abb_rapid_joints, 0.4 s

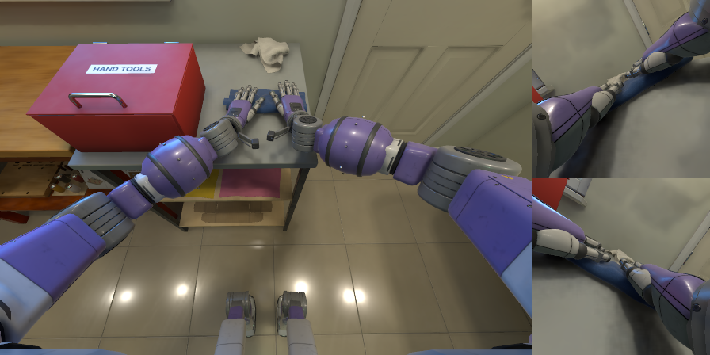R joints 75 27 -83 80 -12 -47 95, 639 -54 817, 45 13 -89, 89 1 45, 29, tips 55 104 74, 27 143 97, 4 154 102, -18 145 98. L joints 55 24 -54 83 -11 -37 64, 622 53 812, 43 -17 -88, -88 11 -45, 29, tips 56 -104 75, 27 -143 96, 4 -153 102, -18 -144 98. Torso joints 450. Base. Head 0 62. Camera 141 0 1316, 47 0 -88, 0 -100 0
T_ROB_R: MoveAbsJ [74.7,26.8,-82.6,80.4,-12.3,-46.5,94.6], vmax, fine, tool0;
T_ROB_R: g_MoveTo 29.3;
T_ROB_R: Set_thumb [55.5,104.1,73.9];
T_ROB_R: Set_index [26.9,143.1,96.6];
T_ROB_R: Set_middle [4.4,153.7,101.6];
T_ROB_R: Set_ring [-17.7,144.7,97.7];
T_ROB_L: MoveAbsJ [55.5,23.6,-53.8,83.3,-10.9,-37.1,64.1], vmax, fine, tool0;
T_ROB_L: g_MoveTo 29.4;
T_ROB_L: Set_thumb [56.0,-103.7,74.5];
T_ROB_L: Set_index [27.1,-143.1,96.3];
T_ROB_L: Set_middle [4.4,-153.1,102.1];
T_ROB_L: Set_ring [-17.9,-144.0,98.2];
Set_torso [450.4];
Set_base [0.0,0.0,0.0];
Set_head [0.0,62.0];

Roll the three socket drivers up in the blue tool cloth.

T_ROB_R: MoveAbsJ [76.1,24.2,-82.0,74.1,-11.0,-43.0,93.5], vmax, fine, tool0;
T_ROB_R: g_MoveTo 30.1;
T_ROB_R: Set_thumb [55.4,103.7,74.6];
T_ROB_R: Set_index [27.0,143.6,96.2];
T_ROB_R: Set_ring [-17.7,145.0,97.7];
T_ROB_L: MoveAbsJ [58.4,21.1,-54.0,76.8,-9.3,-34.2,63.2], vmax, fine, tool0;
T_ROB_L: g_MoveTo 29.7;
T_ROB_L: Set_index [27.2,-143.0,96.4];
T_ROB_L: Set_middle [4.4,-153.2,102.2];
T_ROB_L: Set_ring [-17.7,-142.7,99.7];
Set_base [-0.1,0.0,0.0];
